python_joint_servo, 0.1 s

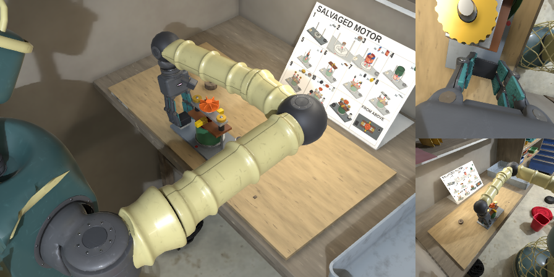R joints 95 23 86 104 -84 -99 -170, 656 33 65, -7 -20 -98, -95 32 0, 43. Torso joints 591. Base. Camera -227 -681 1068, 58 41 -70, 55 -83 -3
arm.servo_j([1.655, 0.395, 1.493, 1.817, -1.465, -1.723, -2.966])
arm.gripper.move(0.043)
torso.move(0.591)
base.move(0.000, 0.000, 0.000)

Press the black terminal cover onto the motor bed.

arm.servo_j([1.652, 0.394, 1.492, 1.816, -1.469, -1.721, -2.966])
arm.gripper.move(0.034)
torso.move(0.587)
